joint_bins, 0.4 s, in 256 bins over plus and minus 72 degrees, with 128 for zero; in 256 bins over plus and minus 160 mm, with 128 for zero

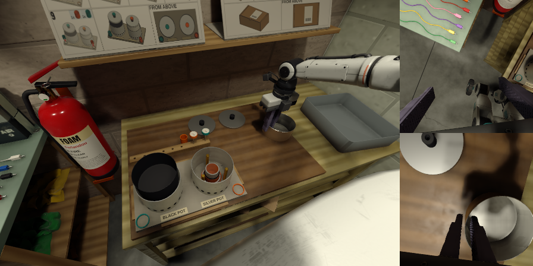R joints 94 66 -117 72 99 -68 10, 471 -523 819, 0 0 -100, -11 -99 0, 16. L joints 145 68 -111 106 -62 114 -115, 350 360 1158, 0 0 -100, 42 -91 0, 128. Torso joints 360. Base. Head -26 47. Camera 142 -35 1328, 61 -30 -73, -44 -90 0

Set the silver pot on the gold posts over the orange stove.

127 128 128 127 128 129 128 20 128 128 128 128 128 128 128 255 128 128 128 128 128 128
